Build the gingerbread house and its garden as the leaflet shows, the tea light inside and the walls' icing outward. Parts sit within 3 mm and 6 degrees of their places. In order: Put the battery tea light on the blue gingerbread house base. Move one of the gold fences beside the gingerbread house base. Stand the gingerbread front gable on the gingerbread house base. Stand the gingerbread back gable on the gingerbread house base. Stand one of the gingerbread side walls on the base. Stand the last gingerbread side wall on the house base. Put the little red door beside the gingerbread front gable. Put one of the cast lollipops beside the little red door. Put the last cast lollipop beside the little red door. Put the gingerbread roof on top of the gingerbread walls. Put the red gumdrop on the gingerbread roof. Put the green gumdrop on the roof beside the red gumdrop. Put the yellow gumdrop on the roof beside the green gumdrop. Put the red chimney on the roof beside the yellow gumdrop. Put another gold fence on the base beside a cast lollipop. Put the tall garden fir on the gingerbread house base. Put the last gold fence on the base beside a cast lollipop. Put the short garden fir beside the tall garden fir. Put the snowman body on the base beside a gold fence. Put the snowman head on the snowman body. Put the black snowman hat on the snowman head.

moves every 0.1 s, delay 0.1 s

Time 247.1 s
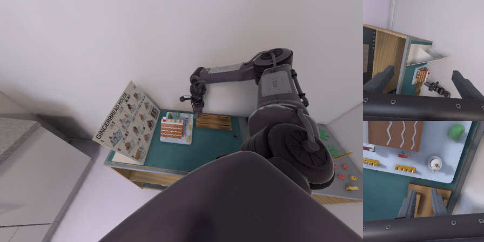C551 R526653380500600500486500599028e574547336 L382586206503550587490414550110e453563125 E462552

R549506480500511500500
R549506479499511500500
R549506479500511500500
R550507479500511500500
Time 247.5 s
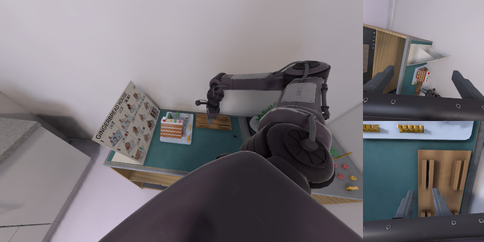C551 R548656371500600500504500600034e592550324 L382585206503550586491414550110e452563125 E462552

R550507479500512500500
R549507479500511500500
R549507479500511500500
R547509481500511500500e517503470
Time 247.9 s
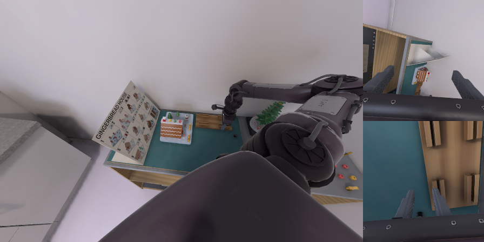C551 R570659362500600500521500598034e605551309 L382585206503550586491414550110e452563125 E462552

R542512483500510500500e512503477
R532513486500507499500e507503485
R520511491500504499500
R509507496500502500500
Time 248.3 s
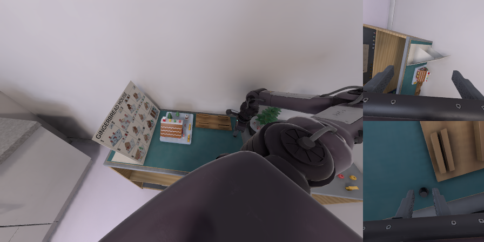C551 R589665354500600500536500593034e610552298 L382585207503550587491414550110e451563125 E462552

hold
hold
hold
hold
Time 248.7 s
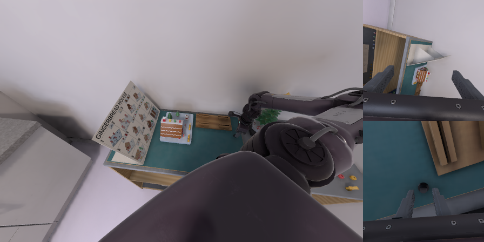C551 R591666354500600500537500593034e611552298 L382585207503550586491414550110e452563125 E462552

hold
hold
R499500500
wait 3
R500502499
